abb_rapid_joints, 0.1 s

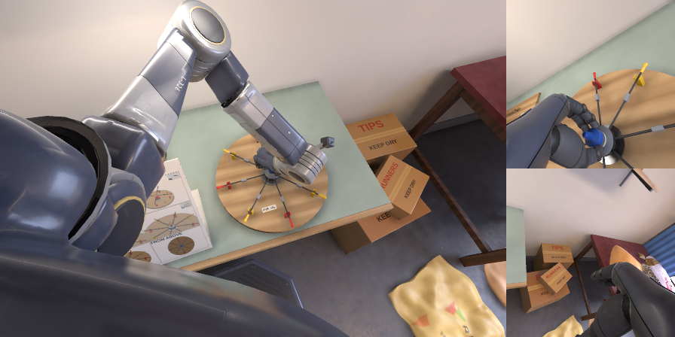R joints 91 85 -41 108 91 -102 14, 362 -402 1252, 0 0 -100, 100 0 0, 96, tips 15 -12 123, 21 106 124, 4 106 125, -13 107 122, -28 104 102. L joints 8 82 -131 90 -119 82 -24, 431 121 856, 0 -1 -100, -51 -86 1, 21, tips 15 -27 125, 24 -63 125, 6 -63 125, -10 -43 56, -22 -42 51. Torso joints 663. Base. Head 25 62. Camera 91 25 1505, 42 20 -88, 42 -91 0
T_ROB_R: MoveAbsJ [91.1,85.0,-41.2,108.4,90.6,-102.1,14.3], vmax, fine, tool0;
T_ROB_R: g_MoveTo 96.0;
T_ROB_R: Set_thumb [14.9,-12.1,123.1];
T_ROB_R: Set_index [21.1,105.7,124.2];
T_ROB_R: Set_middle [3.9,106.3,125.3];
T_ROB_R: Set_ring [-12.5,106.7,121.6];
T_ROB_R: Set_little [-28.1,104.4,102.2];
T_ROB_L: MoveAbsJ [7.8,82.0,-130.7,90.1,-119.2,82.5,-23.8], vmax, fine, tool0;
T_ROB_L: g_MoveTo 21.0;
T_ROB_L: Set_thumb [15.2,-26.7,124.6];
T_ROB_L: Set_index [24.0,-62.8,125.3];
T_ROB_L: Set_middle [5.7,-62.6,124.8];
T_ROB_L: Set_ring [-10.1,-42.7,56.2];
T_ROB_L: Set_little [-21.6,-41.8,51.2];
Set_torso [662.8];
Set_base [0.0,0.0,0.0];
Set_head [25.1,62.0];

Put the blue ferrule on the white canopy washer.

T_ROB_R: MoveAbsJ [91.1,85.0,-41.3,108.4,90.5,-102.1,14.3], vmax, fine, tool0;
T_ROB_R: Set_thumb [14.9,-12.0,123.1];
T_ROB_L: MoveAbsJ [11.6,83.6,-135.5,98.0,-134.0,75.6,-32.9], vmax, fine, tool0;
T_ROB_L: g_MoveTo 6.0;
T_ROB_L: Set_thumb [13.9,-30.9,123.6];
T_ROB_L: Set_index [23.6,-60.0,124.4];
T_ROB_L: Set_middle [6.7,-60.6,123.8];
T_ROB_L: Set_ring [-10.1,-42.2,58.6];
T_ROB_L: Set_little [-21.1,-40.7,53.7];
Set_head [25.0,61.9];
